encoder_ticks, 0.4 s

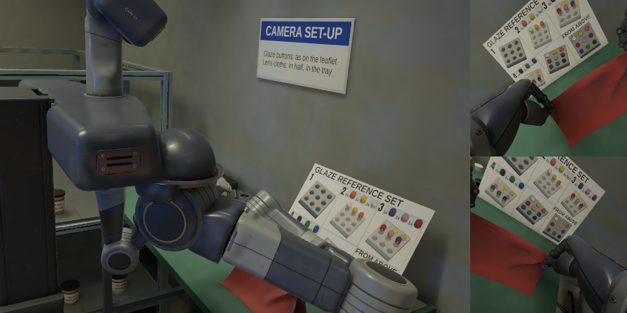R joints 47 74 -102 127 31 -83 88, 415 -109 105, 5 8 -100, 100 -5 5, 0, tips 10 63 117, 22 41 122, 5 75 124, -10 43 56, -22 42 51. L joints 20 15 -44 125 -2 -97 25, 424 95 106, 5 -8 -100, -100 4 -5, 0, tips 13 -50 119, 21 -40 122, 8 -60 124, -10 -43 56, -22 -42 51. Torso joints 606. Base. Camera -183 -779 627, 52 82 -26, 85 -52 6
2578,2888,889,3492,2396,1100,3053,0,10,63,117,22,41,122,5,75,124,-10,43,56,-22,42,51,2278,2217,1547,3465,2029,947,2328,0,13,-50,119,21,-40,122,8,-60,124,-10,-43,56,-22,-42,51,606,0,0,2048

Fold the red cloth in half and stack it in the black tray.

2567,2927,957,3507,2425,1077,3044,1,20,88,99,16,26,113,5,61,119,-10,43,56,-21,41,51,2250,2302,1564,3478,2051,905,2356,0,21,-77,101,16,-28,114,5,-43,115,-10,-42,56,-21,-41,51,606,0,0,2048
